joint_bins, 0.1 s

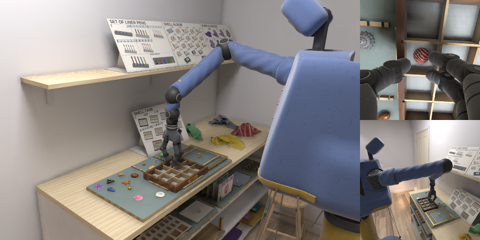R joints 103 26 -126 107 -57 2 -6, 716 -114 82, 1 0 -100, -99 11 -1, 25, tips 0 -26 177, 15 22 179, -15 21 178. Torso joints 786. Base. Camera -80 1105 772, 50 -81 -30, -85 -53 3

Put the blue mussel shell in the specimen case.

129 128 128 128 127 129 128 38 128 130 127 128 128 128 128 128 128 128 128 128 128
